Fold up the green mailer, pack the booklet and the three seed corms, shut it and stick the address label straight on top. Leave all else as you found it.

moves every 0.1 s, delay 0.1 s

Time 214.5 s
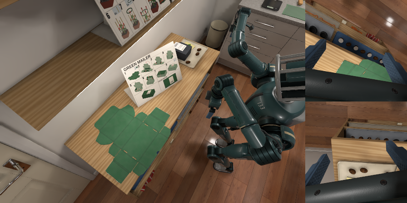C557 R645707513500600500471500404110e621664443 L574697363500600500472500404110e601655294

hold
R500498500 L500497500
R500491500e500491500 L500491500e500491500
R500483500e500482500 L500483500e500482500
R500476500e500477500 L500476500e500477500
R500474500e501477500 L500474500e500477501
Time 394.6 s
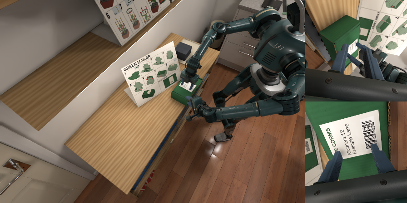C557 R560735431500600500582500442056e602666491 L553716388468556576467418547030e636648342

R513511519
R505514506
R501509500
R501497500
R501486501
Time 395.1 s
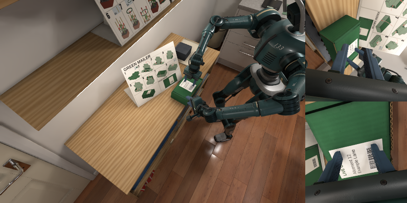C557 R566738439499600500581501442056e601665503 L553715388468556576467418547030e636648342

R507473506
R519463515
R530462523e503473536
R535466528e506473539
R539474531e509478541
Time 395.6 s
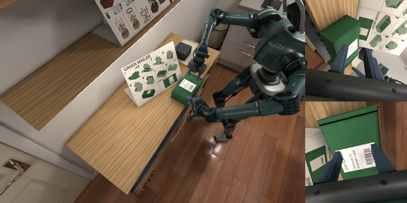C557 R573724444499600500582501442056e601656513 L553716388468556576467418547030e636648342

R542480533e511484542
R544483534e514486543
R544484535
R535489528
R518494514
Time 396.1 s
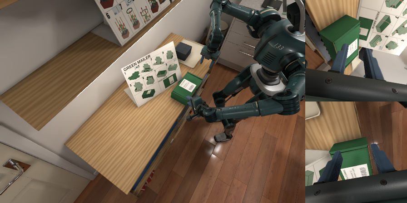C557 R594713462499600500582501442056e607647535 L553716388468556576467418547030e636648342

hold
hold
R500501500500500499500
hold
hold
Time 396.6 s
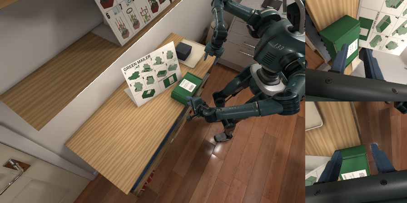C557 R599712465500600500582500442056e609647539 L553716388468556576467418547030e636648342

hold
hold
hold
hold
hold
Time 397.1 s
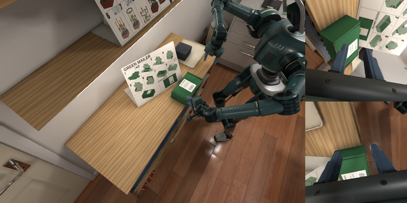C557 R598712465500600500581500442056e609647539 L553716388468556576467418547030e636648342

hold
hold
hold
hold
hold
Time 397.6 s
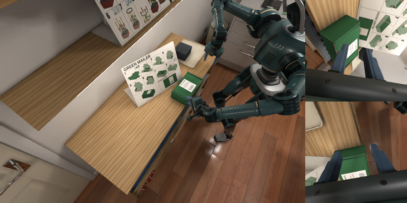C557 R598712465500600500581500442056e609647539 L553716388468556576467418547030e636648342

done
